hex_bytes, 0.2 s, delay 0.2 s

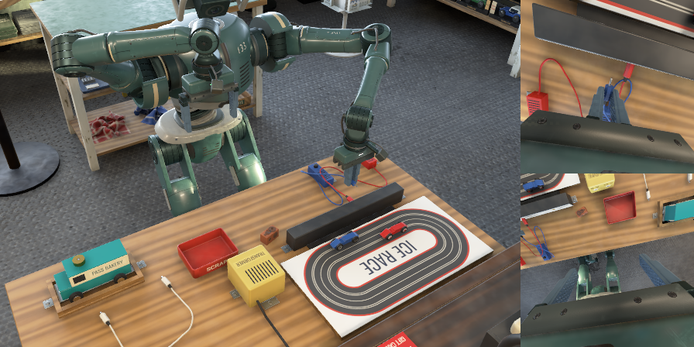R -115 680 1041, 0 100 0, -85 0 -52, 110. L 262 955 1148, 1 100 0, -84 1 -54, 12. Base. Camera 1842, 0 63 78, 100 0 0

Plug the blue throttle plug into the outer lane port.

8008008008008008000008307168707FF803812FED800800800
